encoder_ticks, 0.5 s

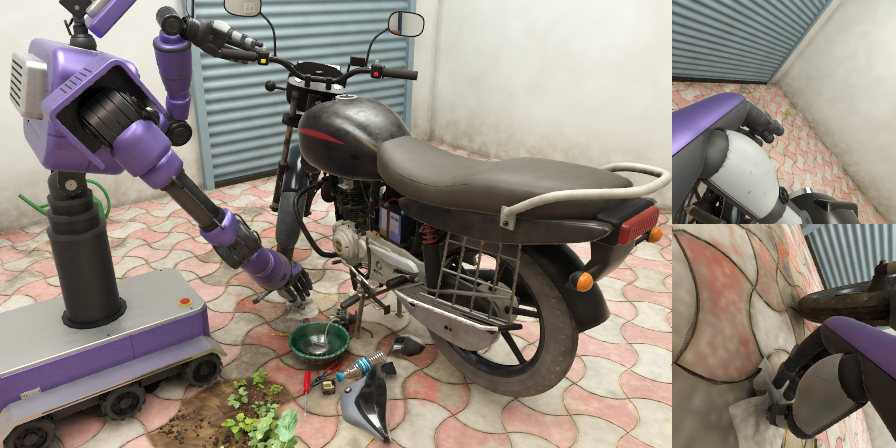R joints 50 8 -80 45 -15 -4 25, 803 -9 29, 48 -5 -87, 30 95 11, 22, tips 25 54 218, 37 106 219, 7 99 219, -22 100 213, -48 101 191. L joints 71 15 -13 134 10 -117 107, 819 280 1082, 75 -57 -33, -55 -82 16, 168, tips 26 19 216, 37 -182 218, 7 -183 219, -22 -184 213, -49 -181 180. Torso joints 168. Camera -185 -1736 1285, 52 75 -41, 82 -57 -1
2611,2141,1132,2560,1876,2005,2333,22,25,54,218,37,106,219,7,99,219,-22,100,213,-48,101,191,2851,2224,1906,3575,2164,717,3269,168,26,19,216,37,-182,218,7,-183,219,-22,-184,213,-49,-181,180,168

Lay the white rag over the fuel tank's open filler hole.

2607,2139,1145,2554,1870,2015,2329,3,26,65,218,37,96,219,7,89,219,-22,90,213,-48,93,191,2851,2224,1906,3575,2164,717,3269,168,26,18,216,37,-182,218,7,-183,219,-22,-184,213,-49,-181,180,168
